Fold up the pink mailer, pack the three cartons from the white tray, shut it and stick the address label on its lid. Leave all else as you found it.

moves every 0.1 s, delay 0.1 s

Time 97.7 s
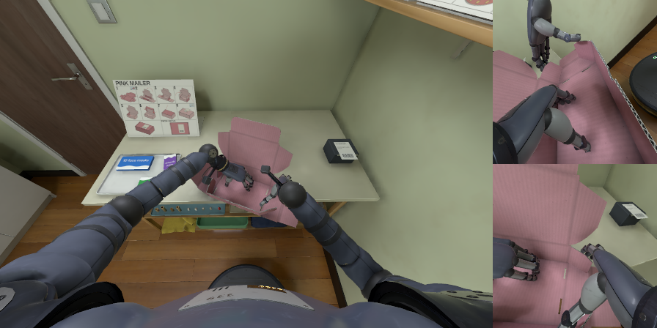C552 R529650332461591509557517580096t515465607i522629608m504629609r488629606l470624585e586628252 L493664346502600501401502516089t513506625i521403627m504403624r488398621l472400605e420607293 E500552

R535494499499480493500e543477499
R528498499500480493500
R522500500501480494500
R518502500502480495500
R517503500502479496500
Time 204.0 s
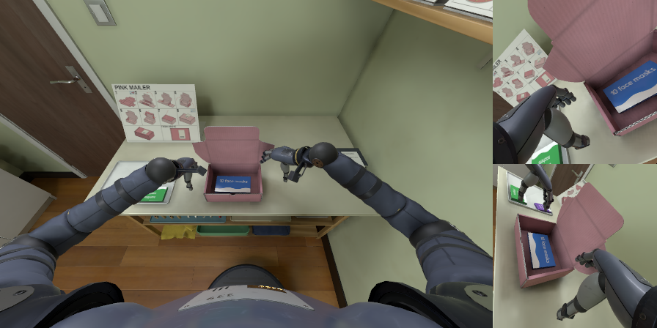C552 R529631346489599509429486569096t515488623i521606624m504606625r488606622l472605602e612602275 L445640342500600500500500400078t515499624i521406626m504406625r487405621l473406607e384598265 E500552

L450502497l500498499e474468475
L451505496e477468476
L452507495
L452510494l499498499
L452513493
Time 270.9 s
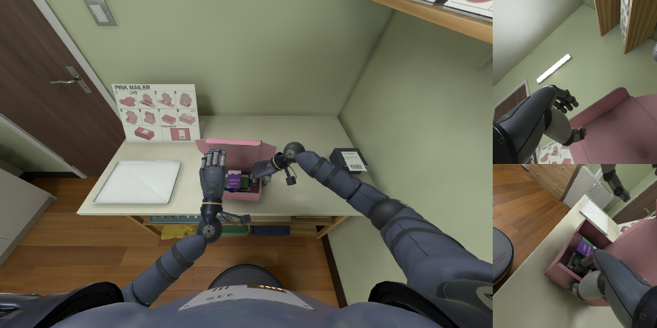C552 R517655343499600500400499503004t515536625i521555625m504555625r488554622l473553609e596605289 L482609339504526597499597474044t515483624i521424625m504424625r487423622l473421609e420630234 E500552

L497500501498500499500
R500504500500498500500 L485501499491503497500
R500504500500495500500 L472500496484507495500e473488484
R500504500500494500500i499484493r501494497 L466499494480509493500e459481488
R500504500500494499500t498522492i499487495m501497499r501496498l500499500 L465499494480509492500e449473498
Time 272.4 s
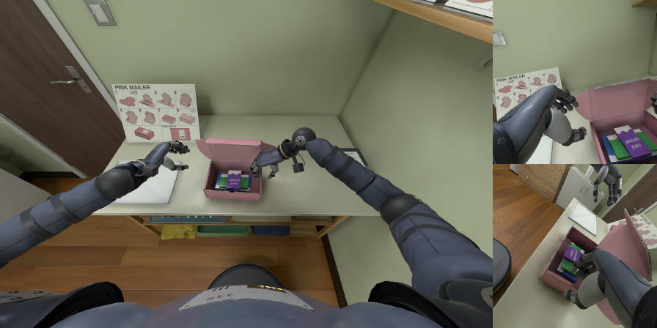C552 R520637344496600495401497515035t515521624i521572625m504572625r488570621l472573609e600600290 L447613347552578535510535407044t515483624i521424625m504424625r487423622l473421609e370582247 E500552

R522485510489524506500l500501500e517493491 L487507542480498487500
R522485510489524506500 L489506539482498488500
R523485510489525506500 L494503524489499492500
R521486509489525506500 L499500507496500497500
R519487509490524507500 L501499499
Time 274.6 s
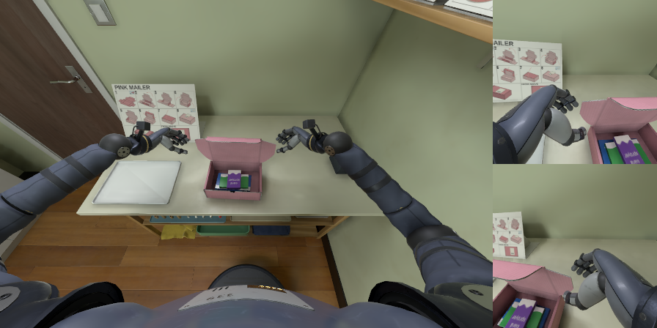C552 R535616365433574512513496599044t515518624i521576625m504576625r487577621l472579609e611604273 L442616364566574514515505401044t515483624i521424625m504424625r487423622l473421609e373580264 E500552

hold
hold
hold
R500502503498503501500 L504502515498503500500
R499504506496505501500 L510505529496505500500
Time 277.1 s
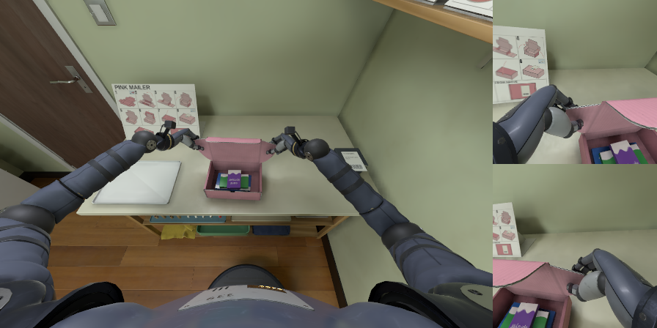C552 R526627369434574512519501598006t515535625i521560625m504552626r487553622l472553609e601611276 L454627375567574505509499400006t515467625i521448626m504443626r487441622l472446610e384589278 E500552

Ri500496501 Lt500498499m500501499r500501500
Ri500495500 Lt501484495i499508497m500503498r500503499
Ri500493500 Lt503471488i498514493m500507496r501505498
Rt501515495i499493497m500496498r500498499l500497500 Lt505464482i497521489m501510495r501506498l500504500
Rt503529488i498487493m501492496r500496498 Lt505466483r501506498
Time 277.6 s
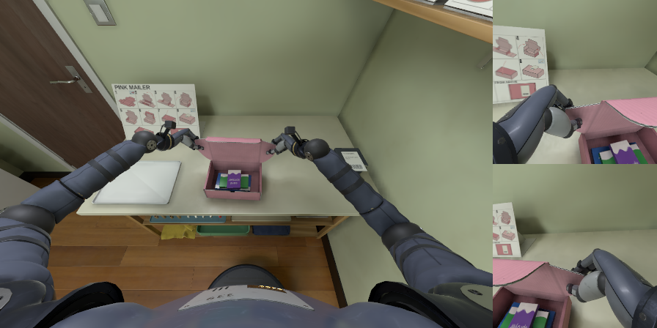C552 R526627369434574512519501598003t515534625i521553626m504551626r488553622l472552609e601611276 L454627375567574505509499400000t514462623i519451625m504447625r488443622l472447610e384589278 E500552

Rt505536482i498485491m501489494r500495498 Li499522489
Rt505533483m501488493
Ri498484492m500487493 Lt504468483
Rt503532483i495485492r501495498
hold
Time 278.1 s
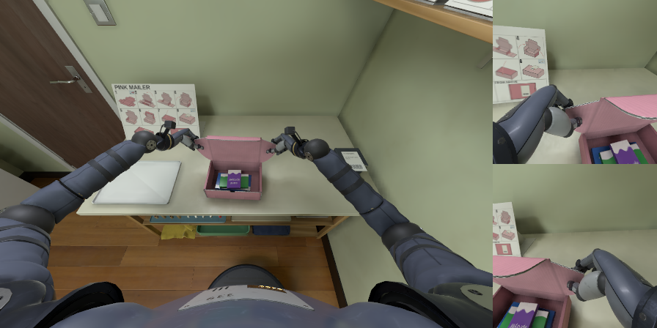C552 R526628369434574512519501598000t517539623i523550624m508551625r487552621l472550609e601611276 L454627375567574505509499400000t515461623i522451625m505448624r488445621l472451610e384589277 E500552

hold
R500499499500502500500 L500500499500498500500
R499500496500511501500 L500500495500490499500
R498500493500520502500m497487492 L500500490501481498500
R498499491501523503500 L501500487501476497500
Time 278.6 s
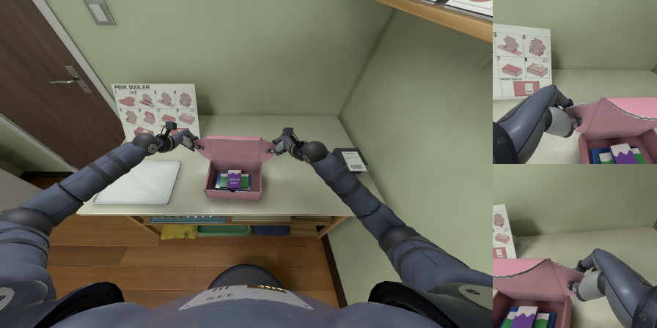C552 R526628368435573520529501596000t516538623i520550624m508550625r488551621l472550609e600613274 L454627373567574512519499402000t516461623i522450625m505448624r488445621l472451609e383589276 E500552

R497500492501524503500e473522485 L502500488501475497500
R497501492501525503500 L503500490502475497500
R496501492502526503500t505532483m501487493 L504501490502475497500
R495501491502526503500 L505501490502475497500
R494501491502526503500e459514492 L505501491502475497500
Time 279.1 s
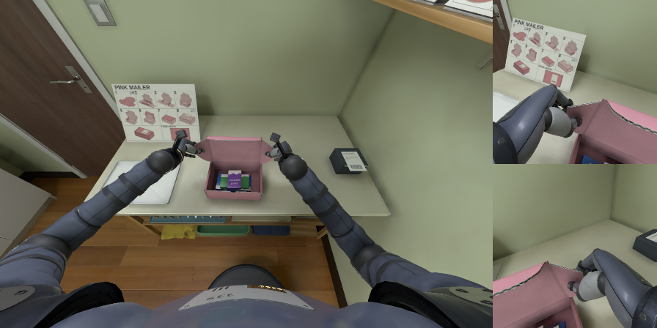C552 R525627365447569549568500573000t514538623i519550624m504551625r488552621l472550609e584625267 L455627369557570544561500420000t515462623i522451625m505448624r488445621l472451609e389603267 E500552

R492501492501526502500e466507503 L507501491502475498500
R491501493500526501500e472500513 L509501492501475499500
R489501493500526501500e470497517 L511500492500475499500
R488500494500524501500t504525489i500489495m501490495r501496498e464497514 L512500492500476499500t504475489i498517492m500506497r500503499
R488499494500518500500t501509497i500496498m500497498r500499499 L512500493500482500500t501491497i499506498m500502499r500501500
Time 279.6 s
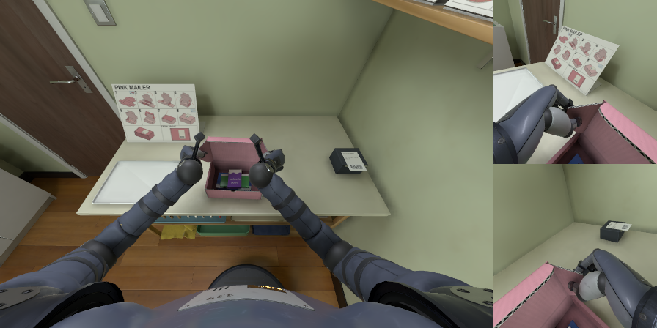C552 R521628362474567569594501534000t514538623i519550624m503551625r488552621l472550609e566628269 L458627365533567566590500456000t515462623i521451625m505448624r488444621l472451609e407618267 E500552

R488499494499510500500t500499500i500501500m500501500r500501500l500501500 L511500493500490500500t500501500i501500500m500499500r500499500l500499500
R490500494499499500500t500498500i500501500m500502500r500503501l500503500 L509500493499501500500t500502500i501499500m500498500r500497500l500497500
R492500493499490500500t500496500i500502500m500503500r500505501l500504500 L508500492498510500500t500504500i500498500m500497500r500496500l500496500
R494499493498485500500t500495500i500501499m500504500r500505500l500505500 L506500492498514501500t500505500i500498499m500497500r500495500l500495500e480493495
R495499494498484500500i501502499m500509500r500507500l500506500 L506499493498516501500t500505500i500493498m500495500r500496500l500492500
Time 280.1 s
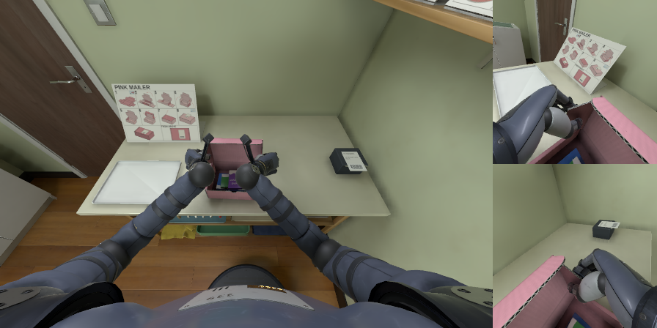C552 R517627358477568569595500531006t514535623i519557625m503554626r488555622l472553609e558628270 L461627361530568567591500459006t515465623i522444627m505443625r488441621l472448609e415621268 E500552

R495500495499483500500t501489501i501511499m501513500r500508500l500513500 L505499495499517500500t500511501i500485498m499486500r500490500l500483500
R496501495500483500500t501487501i502516499m501513500r500512500l500516500e526499496 L504500496500517500500t500513501i499482497m499487499r500487500l500482500
R497500496500482500500i502515499m501511500r500510500 L502500496500518500500t500510501i498484497m499484499r500490500l500489500
R498499497500481500500t500495500i502509499r500509500l500510500 L501500496499519500500i498490497m499488499l501492500
R499499497500481500500 L501500496500519500500i499499500
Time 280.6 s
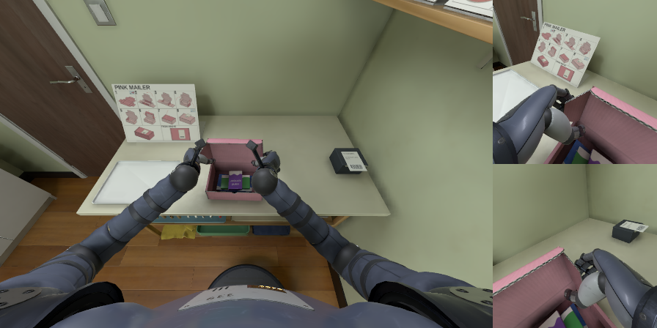C552 R514627356457570557580501559040t515521624i521579625m504572626r488570621l472571609e571628267 L464627358548570553574500432042t515479625i521421623m504423624r488426621l472428610e402616265 E500552

R499499497500481500500t500496500i501503499m500504499r500506500l500507500 L501500497500519500500t500505500i500498501m500494500r500495500l500492500e473479496
R499499497500481500500t500494500i501503500m500507499r500507500l500507500 L501500497500519500500t500506500i501500502m500500501r500493500l500493500
R499500498500482501500m500506500e530488502 L501500498500518500500m500503502r500495500
R499500499500482501500i501496501m500502500 L501501498499518499500i501505502m500504501r500499500
R500500499500481500500i501493501 L501501499499519499500i501507501
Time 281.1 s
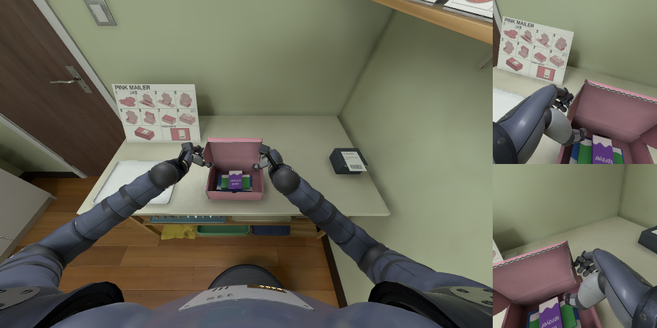C552 R514627354440569540556501583055t515515624i521590624m504580625r488579622l472581610e587624267 L464627356563570534546501411054t515485625i520414624m504419626r488420621l472418610e388605263 E500552

R499500499500481500500i501490501m500499500 L501501499500519500500i502508501
R499500500500482501500i501490501 L501501499500518500500i502509501
R500501500500489500500i501492500 L501500500500511500500i502509500
hold
Ri501498500
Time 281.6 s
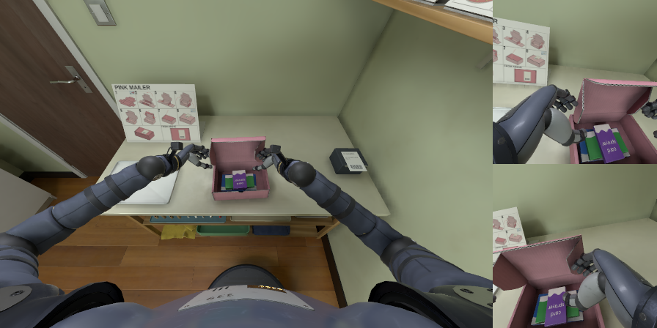C552 R513627352431569522531501595049t515514624i522577625m504579625r488580621l472582610e599616269 L465627355570570515521500402049t515486625i521422626m504421625r488420621l473418610e380594265 E500552

R502500500500499500500t500497500i501504501m500503500r500503500l500503500 L499500500500501500500t500503500i500499500m500497500r500497500l500497499
R509500500500495500500i500505501 L492501501499505500500i500497500
R517500501500491500500i500506500 L484501502499509500500i500496500l500498500
R521500502500489500500i499505500 L480500503500511500500i500497500
R521500502500489501500t500497500i499506500m500502500r500502500l500502500e530474502 L479500504500511500500t500502500i500495500m500498500r500498500l500498500
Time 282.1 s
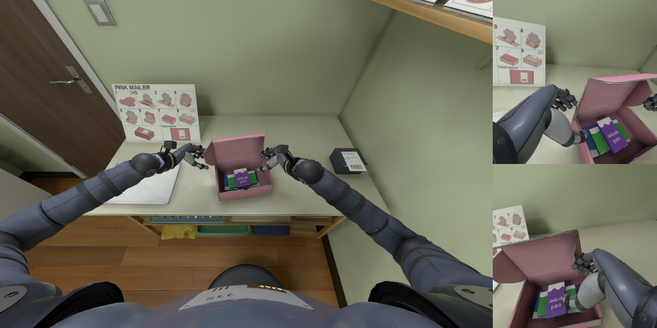C552 R518627352430569516522501597055t515512624i522581625m504582625r488582621l472585610e605612269 L460628355571570508512500401054t515488625i522420625m504418625r488417621l472415609e378589265 E500552

R522500507500488500500i499505500 L477500510500511500500
R523500513500488500500i500504500r500502500 L477499515500511500500i499498500r500498500e502496508
R523500516500488500500t500501500i500499500m500499500r500499500l501498500 L478499518500512501500t500499500i499501500m500501500r500501500l500502500
R519498516502485495500t500505500m500499500 L485498517503516505500t501495500i500503500l500502500
R511495517505480490500t501511500i500495500m500497500 L493494518507521509500t500499500i500501500
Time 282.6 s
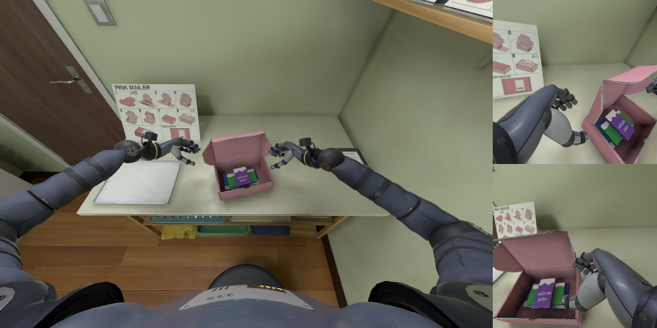C552 R530628357429570500499500600059t515510624i521585626m504583625r488584621l473585610e618597272 L448628362570571493490500401058t515489625i521417625m504417625r488416621l472415609e376582269 E500552

R503492516507477486500t501517498i500492499m500495499 L500492516509523513500
R497491514509477484500t500497500i500499500m500500501 L505492514510524515500
R494491513509476483500m500502500 L507492512511524517500
R493492512509475483500i500505500 L508491511511524517500
R493491512510475483500m500501500 L508491511511524517500
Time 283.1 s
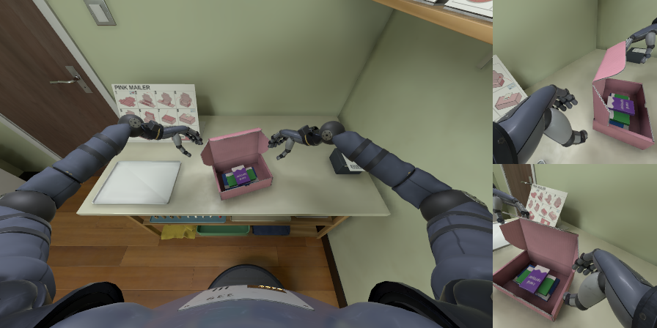C552 R531624365455588485456492590053t515514624i521581625m504582625r488583622l473584610e615587286 L448624369543589481447508416056t515489625i521418625m504417625r488417621l472415609e385584283 E500552

R493492512510476482500 L508492511511524517500
R493491512510476482500i501501500 L508492511511524517500
R493492511510476483500 L508492510511523516500e517485523
R495494507507484488500 L505494507508516511500
Ri500499500
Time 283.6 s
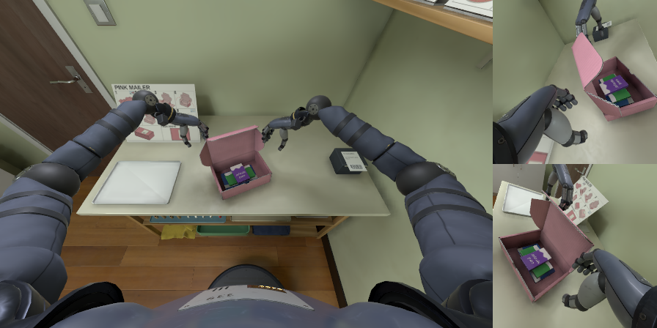C552 R529620371491599490420499560056t515512624i522583625m504582625r488583622l473584610e603581300 L451620375507599490414500448056t515489625i521417625m504417625r488417621l472415609e395578297 E500552

Ri499499500
R500500499500500500500
hold
R501500500 Li500501500m500501500r500501500
R512499503m501500500 L499500495499494500500
R525498507t500499500m501501500l500501500 L498500488499487500500
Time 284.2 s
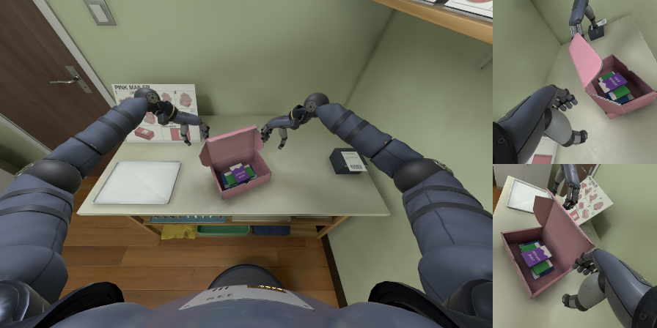C552 R529620372493599491419500558056t515512624i521582625m504582625r488583622l473584610e602579302 L451620376505599491413500450056t515489625i521418625m504418625r488417622l472415609e396576298 E500552

R525498513501498500500 L498500484499483500500
R515499519502495499500 L498500484499482499500
R497500529504490498500m499500500 L497500485499482499500
R481502537506486497500 L497501486499483500500
R471503537506484496500 L498501491499488500500
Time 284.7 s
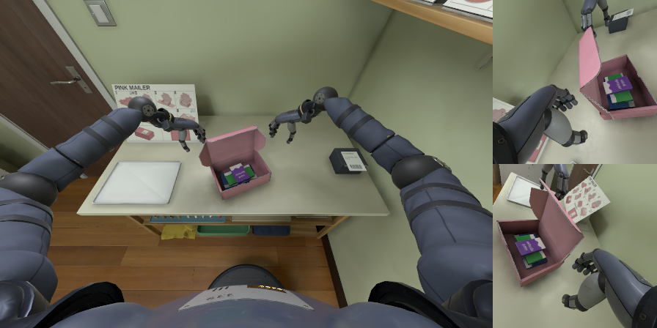C552 R537620381495600494414499552057t515511624i521582625m504583625r488583622l473585610e598578305 L450620368508599491432499427055t515489625i521418625m504418625r488418622l472415609e386577289 E500552

R470502531507484496500
R469500521508484496500
R470499513507485496500
R480499506505490497500
R492500502
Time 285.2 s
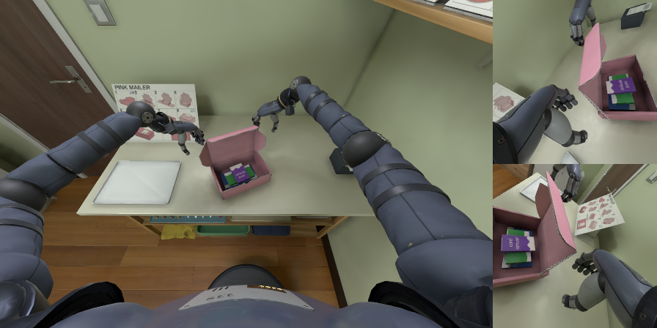C552 R521620396502600505403501524057t515511624i521582625m504583625r488583622l473585610e570571316 L450620366509599491440498420055t515489625i521418625m504418625r488418622l472415609e385576286 E500552

hold
hold
hold
hold
R489501491498503501500m500499500l500499500 L515502504501501500500t500499500l500501500
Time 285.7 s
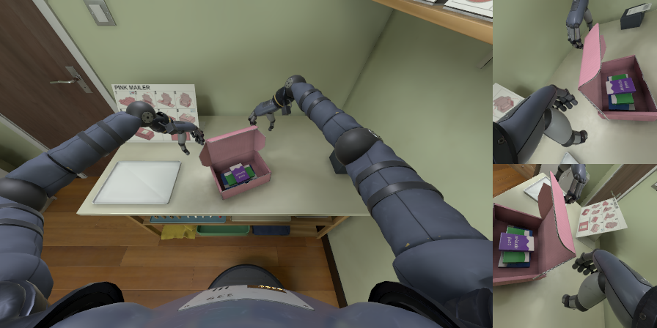C552 R519621397503600507402501521057t515511624i521582625m504583625r488583622l473585610e567571317 L450620366509599491440498420055t515489625i521418625m504418625r488418622l472415609e384576287 E500552

R480502484497506502500t500504500i500496500m500496500r500496500l500497500 L529504508501500500500t500497500i500504500m500504500r500504500l500505500
R484503485496507502500t500505500i500495500m500495500r500495500l500496500e513508496 L528504506500496500500t500496500i500505500m500505500r500505500l500505500
R491503490496508502500t500505500i500495500m500495500r500495500l500497500 L518502502500490499500t500496500i500505500m500505500r500505500l500505500e506501506
R495502493496509502500t500504500i500495500m500495500r500495500l500497500 L510502499500486498500t500496500i500504500m500504500r500504500l500504500
R496501494496508501500t500504500l500497500 L506501497500485498500t500496500
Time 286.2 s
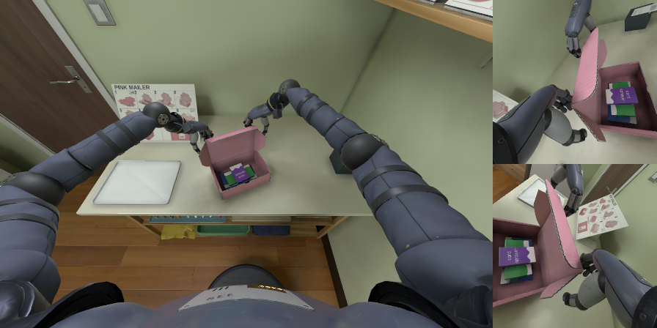C552 R513622391501600502405500531048t515515624i521578625m504578625r488578622l473581610e572574315 L460621368510599492445499416047t515485625i521423625m504423625r488422622l472421609e389578291 E500552

R498502496496508501500i500498500m500499500l500496500 L505502496499484498500t500494499i500504499m500502499
R499502497496508502500t501511498i500495499m500497499r500497500l500495500 L506502496499483497500t502486498i500508499m500504499r500503500l500503500
R500502497495509503500t500501500i500499500m500499500 L506502497499484496500t503478495i500512498m500507499
R499502498494509503500t501510498i500495499m500496499 L505502498499485496500t503475493i500513497m500508498
R498503498493510504500t502518496i500491499m500494499r500496500l500496500 L504503498498486494500t501506501i500495501m500499501
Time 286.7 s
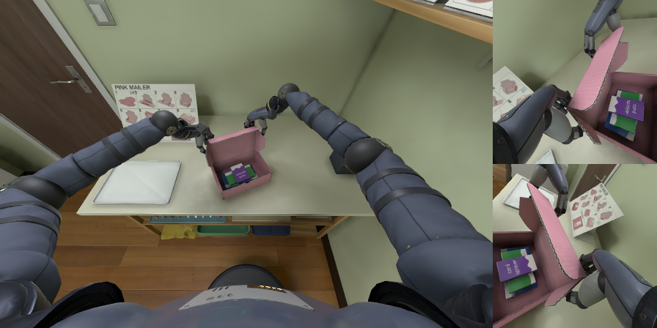C552 R512623388497600493411500546036t514522624i521572625m504573625r488573622l473575610e575576314 L464623367517598495473499404027t514473623i521433624m504429624r488427622l472425609e390580290 E500552

R498503498491512506500t503521495i500490498r500495500l500495500 L504503499498487492500t501513503i500492502m500497501r500502500l500501500
R499503496491513507500t503515496i500494499 L503503500499491492500t502516504i500492502
R502503493491513506500t501490502i500504501m500502501r500501500l500502500 L503503501499496493500t503509502i500499500
R504503489493514506500t501486504i500506502r500503500 L502503500499500494500i500501500
R505502485494514506500t501485504 L502503500499503495500t504500501
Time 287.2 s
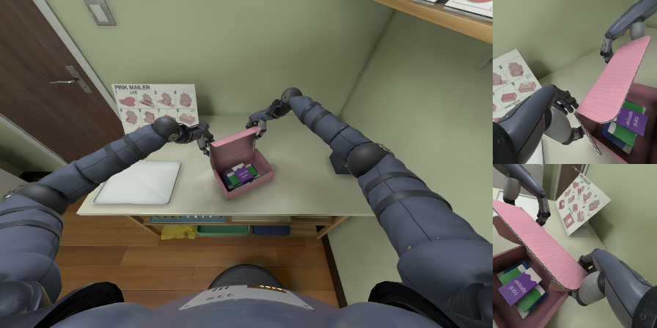C552 R511624386484597480424501565020t514532622i521567624m504568624r488569622l473571610e578579313 L466624367531595496492499400038t513482625i521428625m504429625r488429622l472427609e390584288 E500552

R507501483495514506500t502492501i500501500 L502502500499505496500t504497500
R506501482495513505500t502502500i500498499r500497500l500497500e528506486 L502501500500506496500t502492500i500502500m500502501r500501500l500502500
R505502482496514504500m500499500r500498500l500498500 L503501500500506496500t501489498i500504499m500501500
R505502482497514504500t503506499i500498500r500499500 L503501500500506497500t502481496i500508498m500504499e499497501
R504501481497514504500t502508499r500496500l500496500 L503501500499506497500t502494499i500499500m500501500
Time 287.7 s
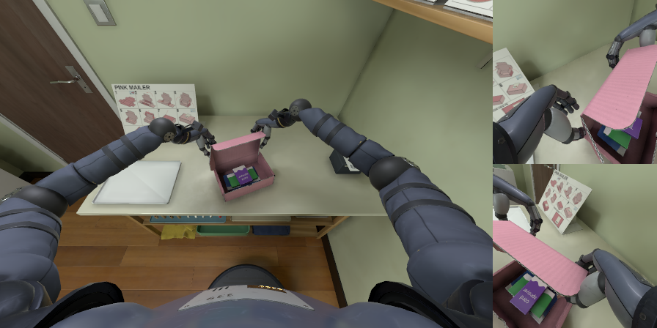C552 R514624377469592477443501582035t513520625i521570625m504570625r488569622l473571610e592583305 L467625366538592492482498402035t513481625i521431625m504430625r488430621l472428609e389584287 E500552

R503501481498514503500t503514497i500494499m500498499 L504500500499505496500t503497500i500501501m500503500r500504500l500504500
R502502484498514504500t503522494i500489497m500495498 L505501500499502494500t502499501i500501501m500504500r500505500l500505500
R501502488498514506500t503526492i500485496m500494498r500496499 L504502500499499493500i500504500m500504500r500505500
R499503493497512507500t502520494i500486496m501494499r500494498 L504503500499496492500t504498500i501500500m500500501
R498504498497511508500t502514495i499485495m501493498r500494498l500497500 L504504500499493491500t505493499i500503499m500501500r500506500l501506500
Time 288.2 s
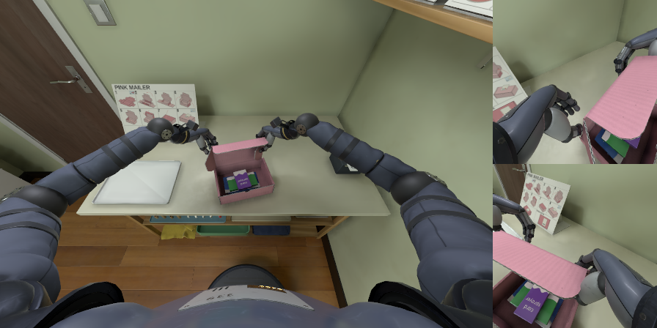C552 R516625369455588484467501594015t515536621i521566624m504566624r488565621l473568610e603587297 L468625366545589488476499403023t511473624i521436625m504436625r488435622l472433609e389584287 E500552

R497505501497510508500t500510497i499487496m500494499r500495499l500496500 L504504501498491490500t505484496i500508498m500504499
R497505501498509508500i500489497m500494499l500496500 L505504501498490491500t507475492i499513496m501507497
R498505502498509507500t499510496r500497499l500497500 L502503502499490492500t504478491i499512496m501507497r500502500
R498506502498509506500t499511496i500490497m500495499r501496499l500497500 L501503502499491493500t502486494i499508497m500505498
R497507502499508505500t499512496i499490497m500495499l500497500 L500503502500492494500t501497499i500504499m500501500
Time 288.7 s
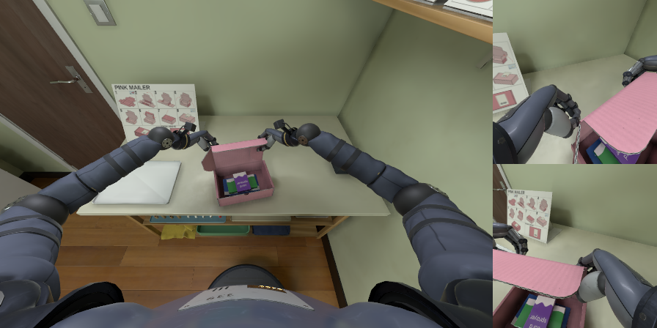C552 R514625369439579490485501599002t516541621i521558623m504560623r488561620l473563610e604592293 L471626367560580494492499400000t516454619i521445623m505442623r488441622l473439609e388589283 E500552

R497508501499507504500m500494499 L501502502500494496500t499511506i501498502m500499503r500504500l500505500
R497507500t500513495i500490496l500498500 L500501502500496498500t499510506i501498503m500499503r500505500
Rt500514495i500490496m500494498r500495498 Lt500506505i500500502m500502502r500505500l500505500
Ri500490496m500494498l500498500 Lt501499501i500504500m500504500r500505500l500504500
Lt501495500i500507499m500505500r500503500l500503500
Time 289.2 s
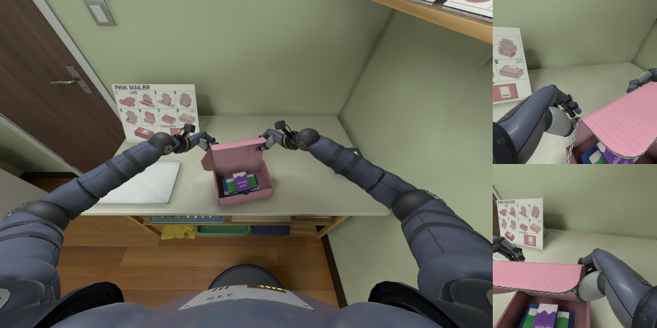C552 R514625370434575496494501600002t515541621i521556624m504559624r488561620l473559610e604595291 L471627369565576500501499400004t514461624i521442626m504443625r488446622l473444609e388591282 E500552

L500501500i500506500m500505500
Lt501494498i500503499m500501499
Lt502483494i499509496m500504498
Lt502481493i499510495m500504498
Lt502490497i499504498m500502500
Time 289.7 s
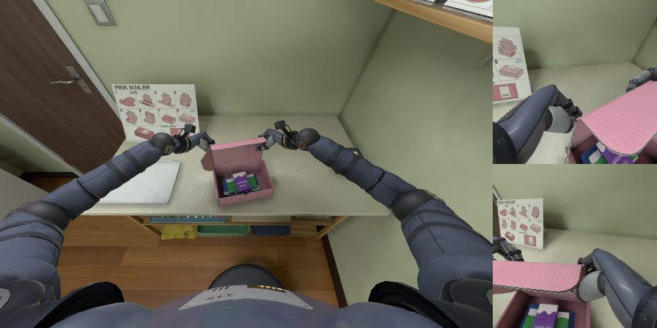C552 R514625370434575496494501600002t515541622i521556624m504559624r488561620l473558610e604595291 L471627368565576500501499400000t514457624i521449626m504448625r488449622l473447609e388591282 E500552

Rt500510496i499492497m501495498r500496499 Lt502497499i500498501m500501500
R498507499499500498500t500504499i500497499m500498499r500499500 L498500500t501501499i500495500m500497500r500497500l499497500
R500507498499501497500t500499500i500501500m500501500r500501500l500501500 L497500499500500502500t501509500i501491500m500492500r500492500l499491500
R500506497499501497500t500498500i500502500m499502500r500502500l500503500 L497499498500500503500t501514500i501488500m500489500r500490500l500488500
R501505498499500496500t500500499i500501500m500501500r500500499l500501500 L498499498500500503500t501505500i500496499m500498500r500497500l501498500
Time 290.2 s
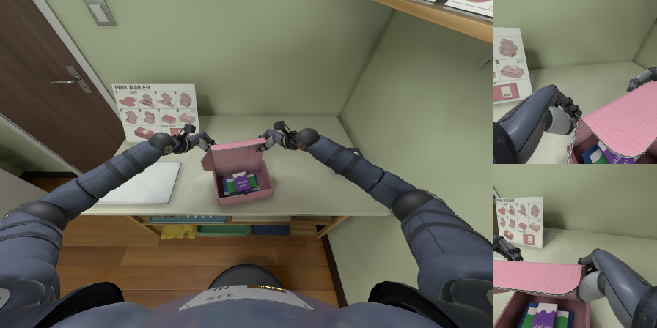C552 R514626369435576496495501600005t514539622i521557624m504560624r488562620l473558610e605595291 L471627368564577500501499400003t514462624i521445626m504443625r488444622l472441609e388591281 E500552

R503501499500498496500t500500499i500501500m500501500r500501500l500502500e502493503 L498499498500501503500t500509500i500492499m500494500r500493500l501494500
R504499499500497496500t500494500i500507500m500507500r500506500l500508500 L497498498500503504500t500512500i500491499m500491500r500490500l500491500
R506498499500495495500t500489502i500509501m500509501r500508501l499511500 L496497498500505505500t501513501i500492500l500491500
R505497499501493494500t501489502m500506501r500508501l500508500 L495498498500507506500i499497500m500497500r500497500l500497500
R505497500501491494500t502486502i500508501m500506501r500507501l500509500 L495498499500509506500t501510500i499495500m500495500r500495500l500495500
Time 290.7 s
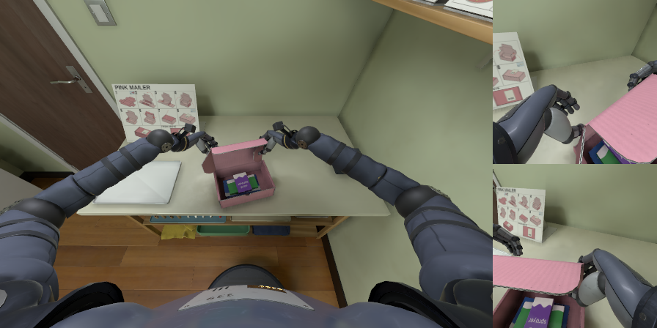C552 R516626368442581492489502599023t514529623i521565624m504568625r488570621l472569610e606592292 L469626366558582497496499400030t515477624i522432625m504432625r488431622l472429609e387589282 E500552

R505497500501490494500t502488501r500502500 L495497499501510506500
R506497500502489494500 L494497500501512506500t500505499r500496500
R507497501502487494500t500496500i500505500m500504500r500502500l500504499 L493497501501513506500t500503500i500496500m500496500r500496500l500496500
R509497502502486494500t500501500 L491496501501513506500t500499500
R513496502502487495500l500502500 L487495501501512506500t500501500i500495500m500494500r500494500l500494500
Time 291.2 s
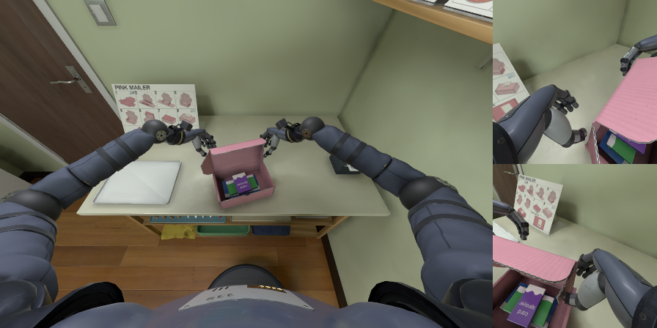C552 R520625368454587484468501595044t515515624i521574625m504574625r488575621l473577609e606587295 L465625366546588487474499403044t515485624i521426625m504426625r488425622l472423609e387585285 E500552

R527492500502492497500t500503500 L476489499501508504500t500509500i500488500m500487500r500487500l500487500
R539488495503496498500 L469481495500502503500t500511500i500487500m500487500r500487500l501489500
R538489484506499497500 L481470487499495505500
R532493473510502495500 L498462479499488509500l500498499
R528495467512504495500 L508458475499484511500e491475500
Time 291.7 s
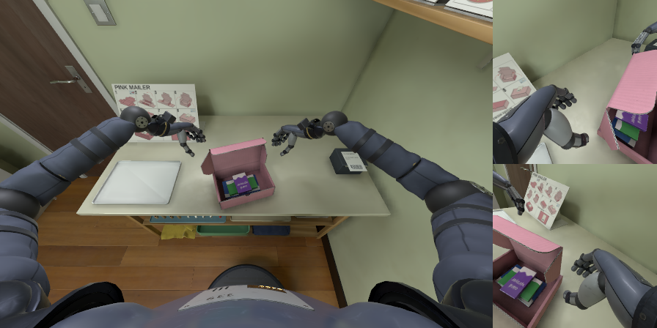C552 R537621364463592487459496591042t516518624i521576625m504576625r488576621l472578609e615582289 L454615362537592485471496404068t515495624i521411625m504411625r488411622l473410609e382578282 E500552

R526495467512505495500 L513459476497484511500
R519497475510503496500 L520470491492488512500l500501501
R511499484506502498500 L527484508487492513500
R505501494502501499500 L535498525482496513500l500501500
L540506534479499513500l500499500
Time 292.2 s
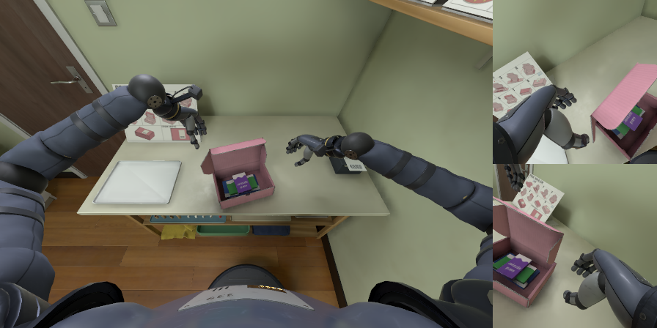C552 R547619351469595506464482592042t516518624i521576625m504576625r488576621l473578609e629578272 L463599358519596478496479402070t515496624i521411625m504411625r488411622l472410609e388568294 E500552

L538508533480500512500i500501500
L534507528483500510500
L526505521487500508500
L513503511494500505500
hold
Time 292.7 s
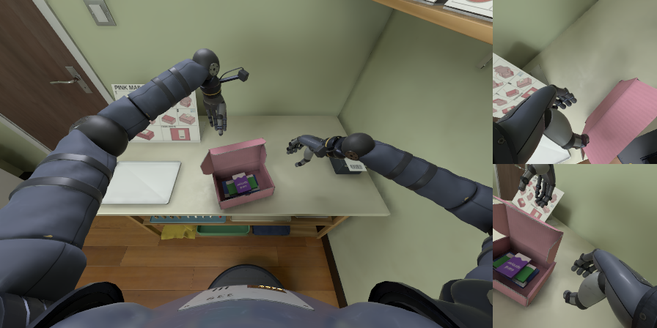C552 R547619351469595506464483592042t516518624i521576625m504576625r488576621l473578609e629577271 L480602371502586448503448415069t515496624i521412625m504411625r488411622l472409609e424562316 E500552

hold
hold
hold
hold
R501500501 L502500500
